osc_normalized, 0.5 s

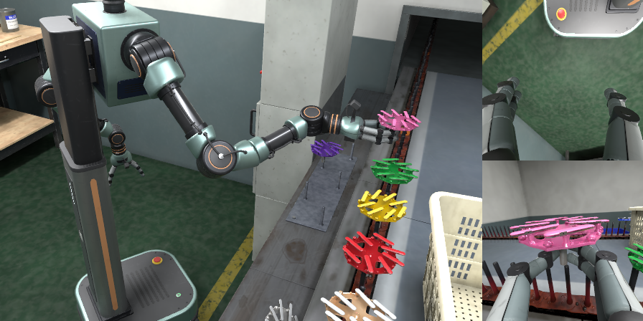R 624 -632 1146, 68 -73 0, -73 -68 -1, 8, tips 0 -12 145, 12 12 147, -12 13 146. L 99 301 619, 10 7 -99, -99 3 -10, 126, tips 0 75 146, 12 -74 147, -12 -74 147. Base. Camera -338 -1351 1714, 46 72 -52, 85 -52 3

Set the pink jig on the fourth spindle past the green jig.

[0.017, -0.057, 0.005, -0.008, -0.004, -0.013, 1.00, 0.000, 0.000, 0.000, 0.000, 0.000, 0.000, 0.000, 0.000, 0.000, 0.000, 0.000, 0.000, 0.000, 0.000, 0.000, -1.00, 0.000, 0.000, 0.000, 0.000, 0.000, 0.000, 0.000, 0.000, 0.000, 0.000, 0.000, 0.000]
